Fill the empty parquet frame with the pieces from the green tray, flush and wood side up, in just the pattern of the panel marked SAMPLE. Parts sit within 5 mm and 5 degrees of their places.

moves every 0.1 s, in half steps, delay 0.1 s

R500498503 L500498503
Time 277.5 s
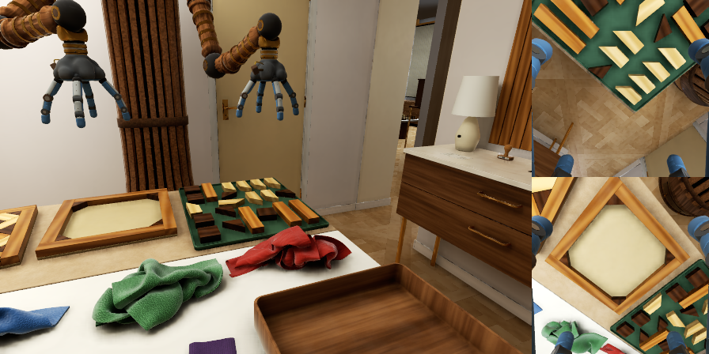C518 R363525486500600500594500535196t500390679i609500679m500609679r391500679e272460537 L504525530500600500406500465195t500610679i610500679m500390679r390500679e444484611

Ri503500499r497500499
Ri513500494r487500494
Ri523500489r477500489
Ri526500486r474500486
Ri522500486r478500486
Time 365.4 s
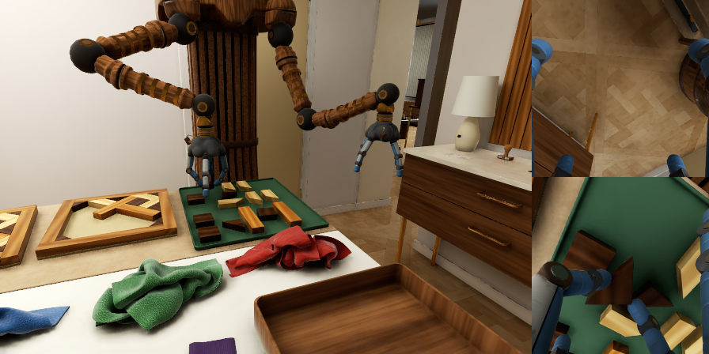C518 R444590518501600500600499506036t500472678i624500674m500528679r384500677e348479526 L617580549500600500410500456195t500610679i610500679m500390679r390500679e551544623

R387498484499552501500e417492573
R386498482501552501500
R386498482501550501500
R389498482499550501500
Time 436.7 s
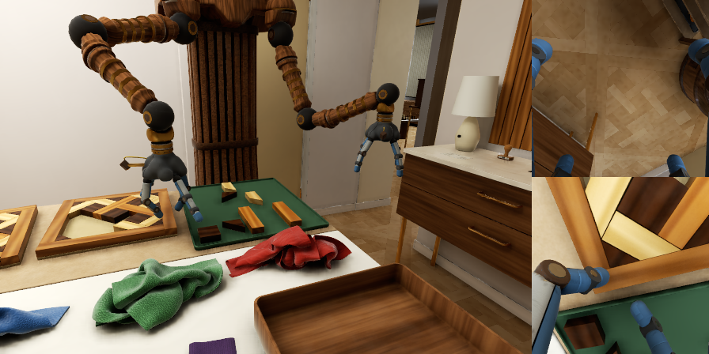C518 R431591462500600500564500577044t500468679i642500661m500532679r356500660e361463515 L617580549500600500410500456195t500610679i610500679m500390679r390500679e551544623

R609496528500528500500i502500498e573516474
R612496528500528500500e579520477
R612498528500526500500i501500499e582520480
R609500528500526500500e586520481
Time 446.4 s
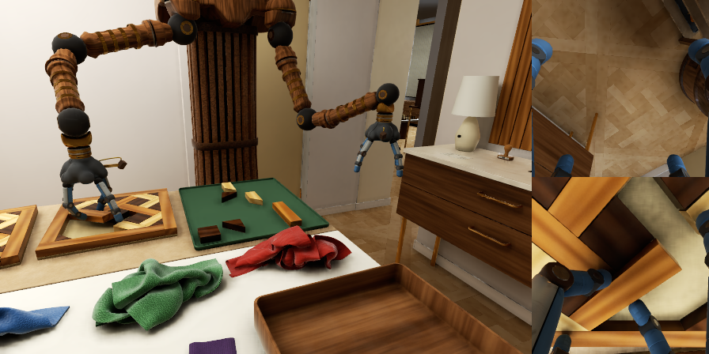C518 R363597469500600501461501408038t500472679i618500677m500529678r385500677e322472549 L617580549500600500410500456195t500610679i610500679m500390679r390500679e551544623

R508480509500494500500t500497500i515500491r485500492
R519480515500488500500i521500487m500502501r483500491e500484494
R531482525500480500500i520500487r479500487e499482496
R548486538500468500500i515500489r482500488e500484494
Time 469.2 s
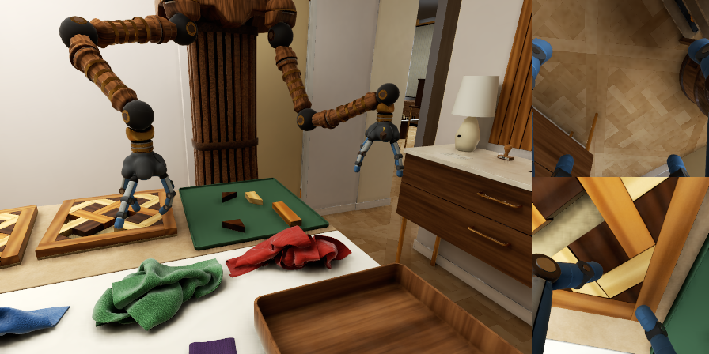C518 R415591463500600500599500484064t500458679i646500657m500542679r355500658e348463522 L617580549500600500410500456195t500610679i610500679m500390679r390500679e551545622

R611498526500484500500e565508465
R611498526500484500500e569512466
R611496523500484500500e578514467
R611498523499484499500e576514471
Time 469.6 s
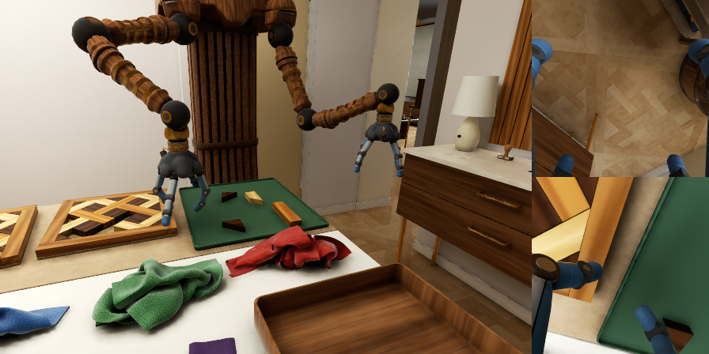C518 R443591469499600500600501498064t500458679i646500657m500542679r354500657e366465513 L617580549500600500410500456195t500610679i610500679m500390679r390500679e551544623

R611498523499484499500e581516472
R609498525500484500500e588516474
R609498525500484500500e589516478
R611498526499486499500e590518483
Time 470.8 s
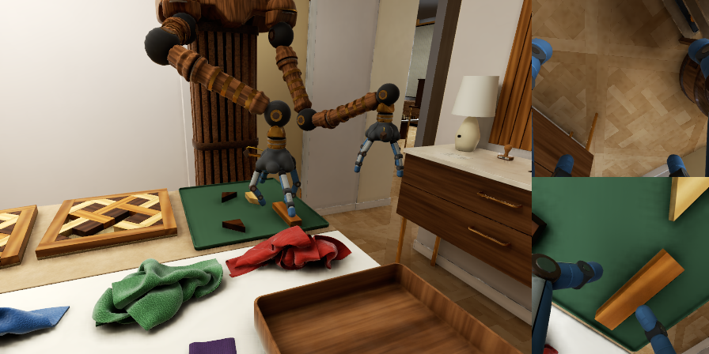C518 R514592484499600501595501532064t500458679i646500657m500542679r354500657e424474507 L617581549500600500410500456195t500610679i610500679m500390679r390500679e551544623

R535512509499494499500
R518514505
R506508503
hold
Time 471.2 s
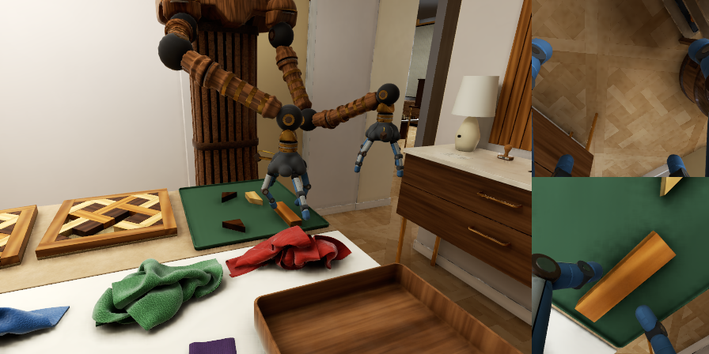C518 R519595485499600500594500535064t500458679i646500657m500542679r354500657e429476508 L617580549500600500410500457195t500610679i610500679m500390679r390500679e551544623

R499498501
hold
hold
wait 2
R496498501
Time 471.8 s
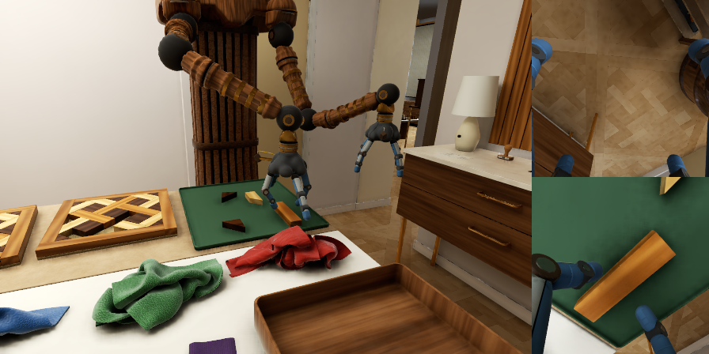C518 R519595485500600500594500535064t500458679i646500657m500542679r354500657e429477508 L617580549500600500410500456195t500610679i610500679m500390679r390500679e551544623

hold
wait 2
R499500501t500505500m500495500
R499502501t500509500
R500502503t500504500
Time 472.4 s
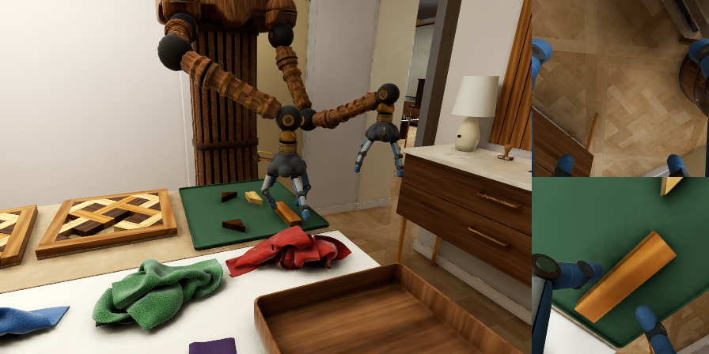C518 R519596485500600500594500535063t500459679i646500657m500541679r354500657e429477508 L617580549500600500410500456195t500610679i610500679m500390679r390500679e551544623

R500502503t500504500m500495500
R499502501t500503500m500495500
R499502501t500501500m500499500
R499502501t500504499i499500502m500494498r502500502
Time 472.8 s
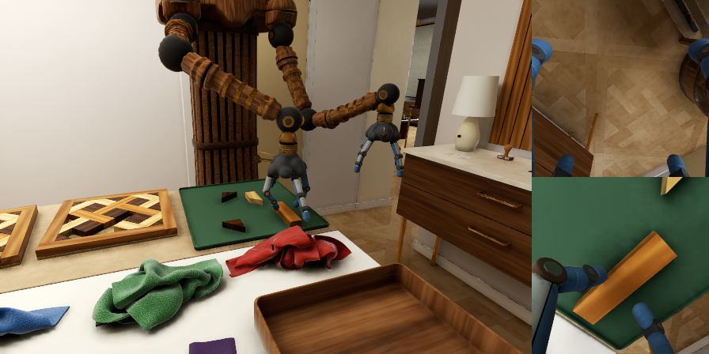C518 R519597485500600500594500535048t500467679i646500657m500534679r354500657e429478509 L617580549500600500410500456195t500610679i610500679m500390679r390500679e551544623

R499504501t500501500i501500500m500498500r499500500
R499512501t500504499i499500501m500494498r501500501
R497520503t500507497i494500505m500489496r506500505e514514506
R497520503t500499501i499500500m500501501r500500499e514512506
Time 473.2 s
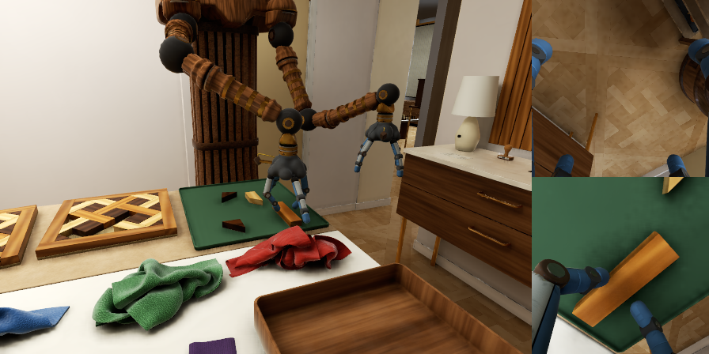C518 R519599485500600500594500535042t500469678i645500659m500530678r355500658e430479509 L617580549500600500410500456195t500610679i610500679m500390679r390500679e551544623

R499512501i505500496r498500499
Ri505500496m500507503
Ri505500496
Ri504500496m500501500
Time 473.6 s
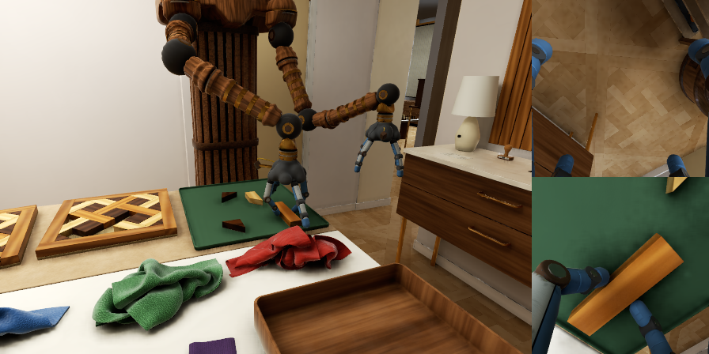C518 R519602485500600500594500535044t500468679i642500661m500531679r354500657e431480510 L617580549500600500410500456195t500610679i610500679m500390679r390500679e551544623

Ri503500497
Rt500504500m500497500
Rt500506500m500495500
hold
Rt500501500m500498500
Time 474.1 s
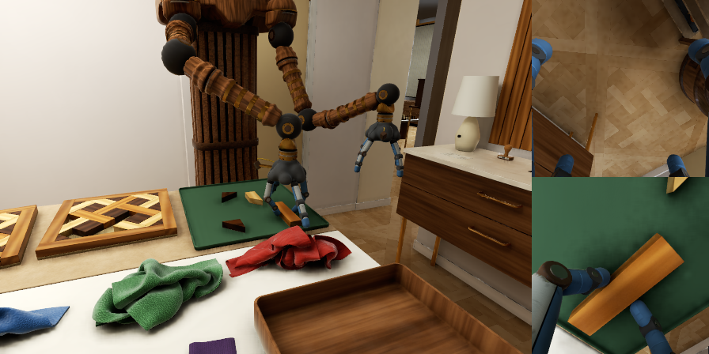C518 R519602485500600500594500535039t500472679i643500660m500530679r354500658e431480510 L617580549500600500410500456195t500610679i610500679m500390679r390500679e551544623

Rt500504497i502500498m500494497r502500501
Rt500509495i499500501m500488494r506500505
Rt500513494i495500504m500482491r508500506
Ri492500506r508500506
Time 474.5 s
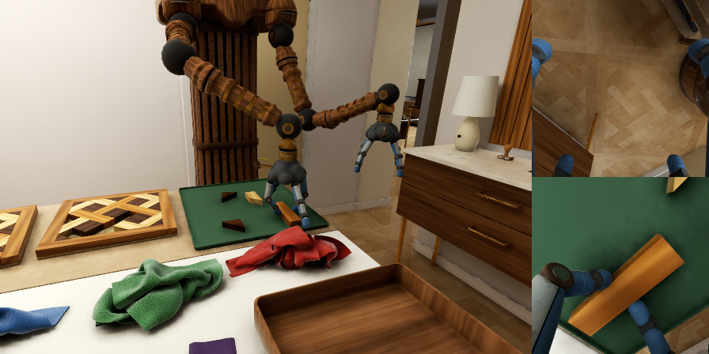C518 R519602485500600500594500535036t500473678i642500661m500528678r356500659e431480510 L617580549500600500410500456195t500610679i610500679m500390679r390500679e551544623

Rt500511495i491500507r508500506
R499490501i492500506r508500506
R499480501i492500505r508500505
R499468501i496500503r508500505
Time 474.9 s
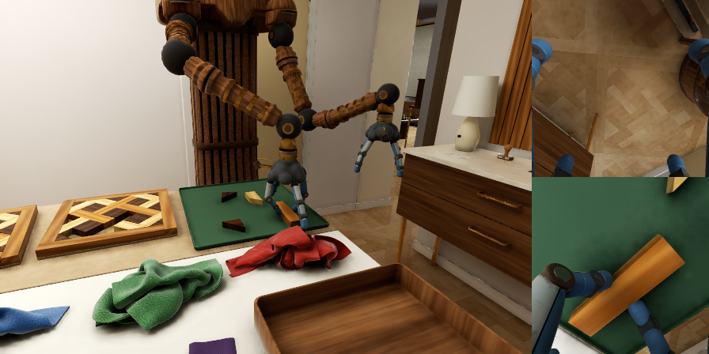C518 R519601485500600500594500535034t500474678i634500668m500528678r366500666e431480510 L617580549500600500410500456195t500610679i610500679m500390679r390500679e551544623

R497462503i497500502r508500505
R487464501i496500502r508500505
R476470498500502500500i499500501r509500505
R455476492500508500500i499500500r508500504e465484491
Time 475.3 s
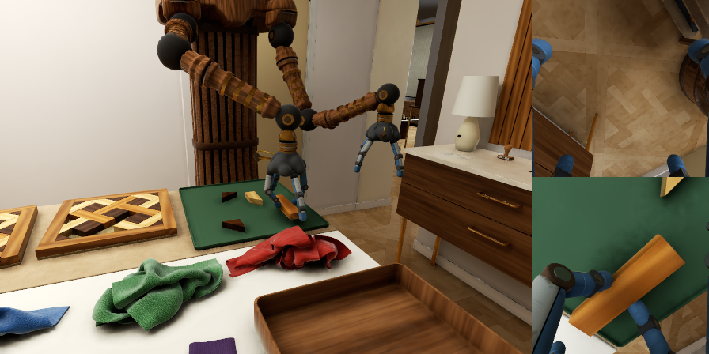C518 R518594485500600500594500535034t500474678i628500672m500528678r375500672e428476508 L617580549500600500410500456195t500610679i610500679m500390679r390500679e551544623

R434480490501510499500i498500501r506500503e447482489
R411486486501514499500i498500501r504500502e428484490
R395494483501518501500i496500502
R385494481501518501500
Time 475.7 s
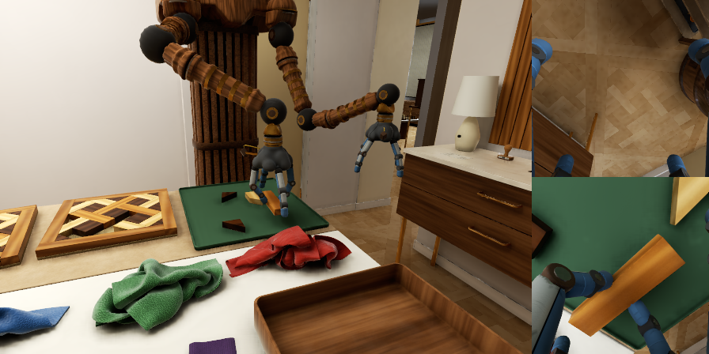C518 R501590482500600500597500526034t500474678i625500673m500528678r384500677e409470505 L617581549500600500410500456195t500610679i610500679m500390679r390500679e551544623

R382496481500518500500e406492504
R382498481500518500500i497500501e412488507
R383498482501518501500e416490512
R383498482501520501500i497500501e416494517
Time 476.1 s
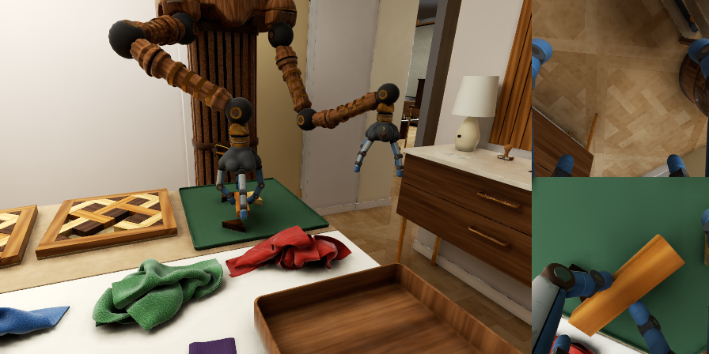C518 R479590477500600499599500513034t500474678i622500675m500528678r384500677e391468506 L617580549500600500410500456195t500610679i610500679m500390679r390500679e551544623

R382498481501520501500i496500502e417494522
R383498479500518500500e420494525
R385498481500518500500e422492528
R383498482501520501500e429494529
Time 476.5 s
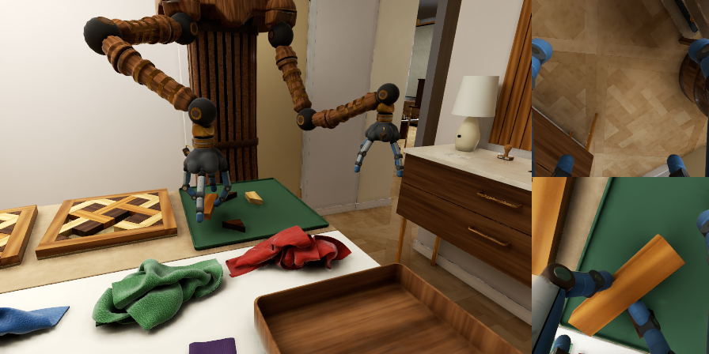C518 R452590472500600500600500498034t500474678i618500676m500528678r384500677e371465511 L617580549500600500410500456195t500610679i610500679m500390679r390500679e551544623

R382498481501520501500e433494531
R385498481500518500500e439496531
R385498481500518500500e439494534
R385496481500520500500e445498534
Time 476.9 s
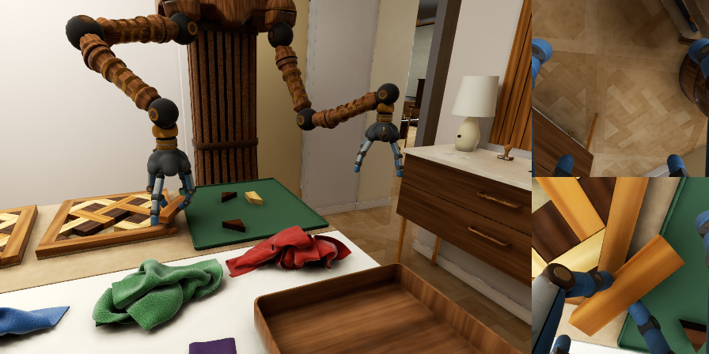C518 R426590467500600500599500484034t500474678i617500677m500528678r384500677e354463519 L617580549500600500410500456195t500610679i610500679m500390679r390500679e551544623

R386496482500520503500e450500535
R392498482500518503500e457504533
R400502486500516500500e465506530
R418504488500514500500e475506523
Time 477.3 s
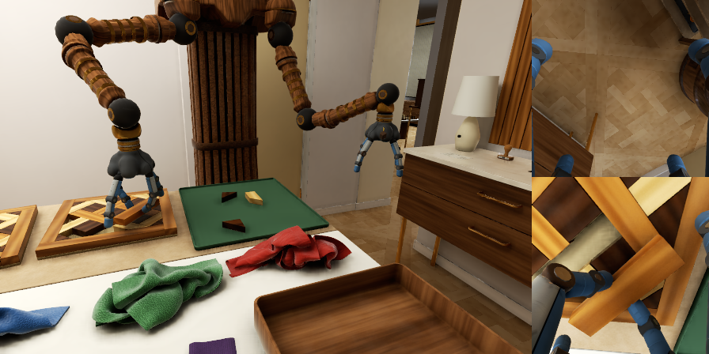C518 R400590462500600500595500469034t500474678i617500677m500528678r384500677e341462527 L617580549500600500410500456195t500610679i610500679m500390679r390500679e551544623

R438508492499510501500e487510512
R463512496499506501500e497512503
R479510498
hold
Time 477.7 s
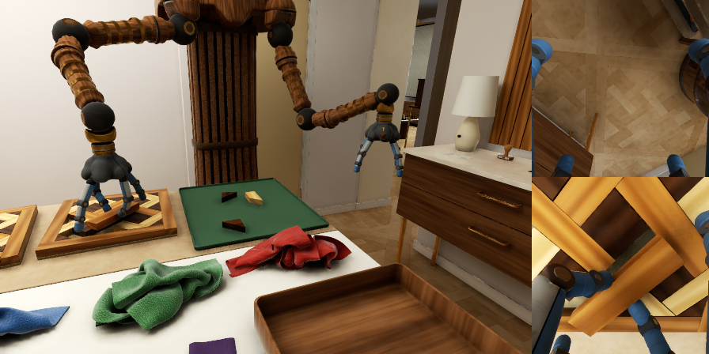C518 R386593460500600500592500462034t500474678i616500677m500528678r384500677e336464531 L617580549500600500410500456195t500610679i610500679m500390679r390500679e551544623

R500498503
hold
hold
hold
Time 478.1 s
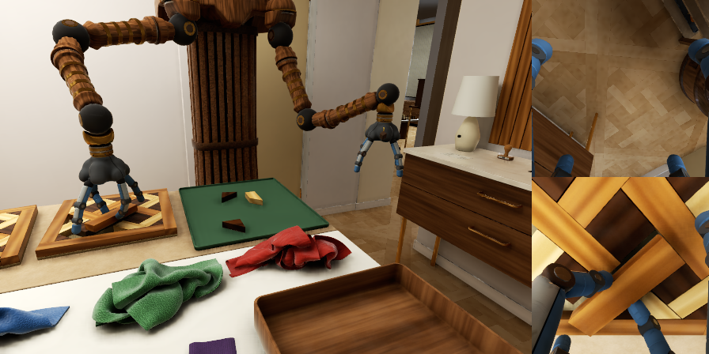C518 R385593459500600500592500461034t500474678i616500677m500528678r384500677e336464532 L617580549500600500410500456195t500610679i610500679m500390679r390500679e551545622

hold
hold
R503496503
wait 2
R501496501
hold
R498498504497502494500
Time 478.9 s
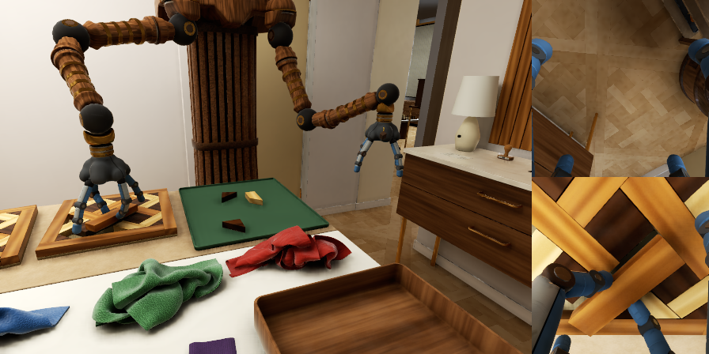C518 R385593459500600500592500461034t500474678i616500677m500528678r384500677e336464531 L617580549500600500410500456195t500610679i610500679m500390679r390500679e551545622

R493502507492502480500
R491504508490500477500
R494506505494500487500
R500506503
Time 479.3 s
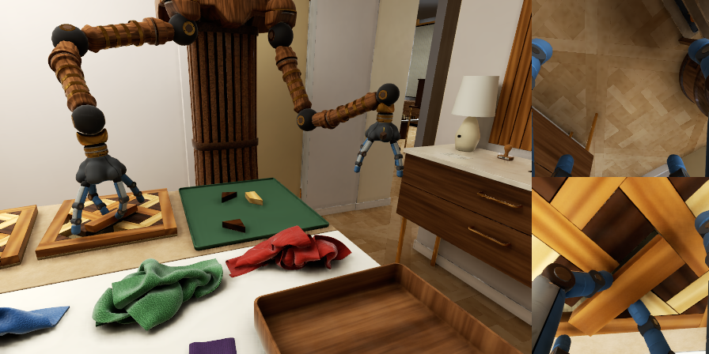C518 R384594460511599496591488461034t500474678i616500677m500528678r384500677e330468538 L617580549500600500410500457195t500610679i610500679m500390679r390500679e551545622

R498502504499500499500
R497500508
R494498508
R497498506500498503500
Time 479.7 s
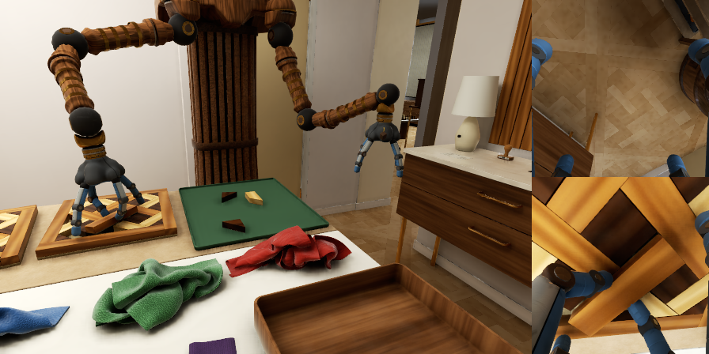C518 R384596460513599495591486461034t500474678i616500677m500528678r384500677e328469540 L617581549500600500410500456195t500610679i610500679m500390679r390500679e551544622

R503500503504498510500
R507502499508500517500
R507504499508502517500e545488454
R507504502505502514500
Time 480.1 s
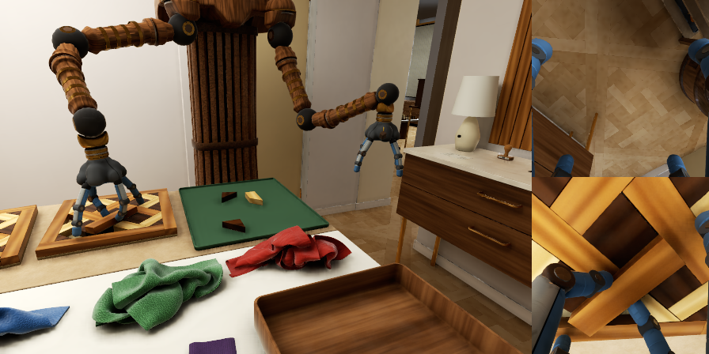C518 R384596461506600498592493462034t500474678i616500677m499528678r384500677e332468536 L617580549500600500410500456195t500610679i610500679m500390679r390500679e551545622

R504500502502500509500
hold
hold
R501496504
